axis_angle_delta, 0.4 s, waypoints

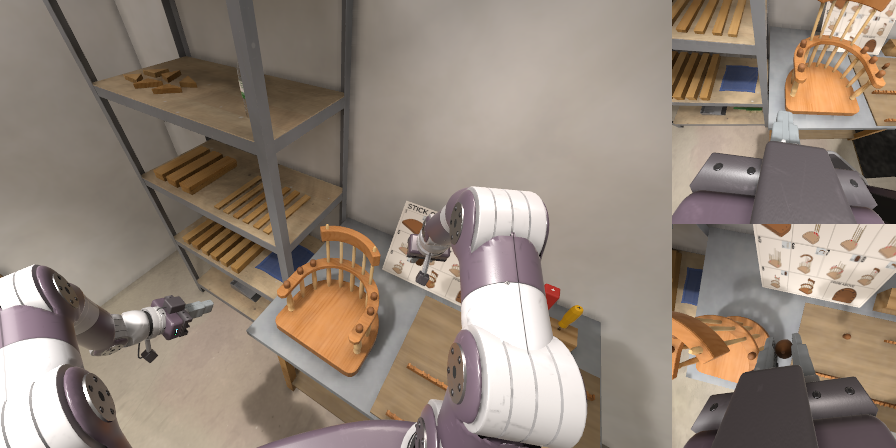R 501 -364 1132, 40 -16 -90, -37 -93 0, 24. L 511 221 1073, 50 -65 -57, -81 -59 -3, 0. Base. Camera 24 -18 1773, 71 -16 -69, -22 -98 0

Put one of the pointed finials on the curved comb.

right position: 4.4 7.5 4.9; rotation: 0.01 0.01 1.00 10.1; gripper: 0.1
left position: 0.0 0.0 0.0; rotation: 0.80 -0.59 0.06 0.1
base: 0.0 0.0 0.0
